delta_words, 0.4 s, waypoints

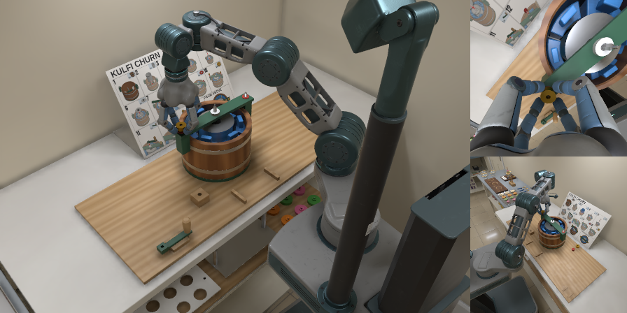R -149 824 1030, 0 100 0, 68 0 -73, 29, tips 0 -23 157, 23 0 157, 0 25 157, -25 0 157. Base. Camera 1039, 0 68 74, 100 0 0

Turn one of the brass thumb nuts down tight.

R left 1 down 1 cw 40 close 8t500507498i489500496m500490496r510500496 B500500500
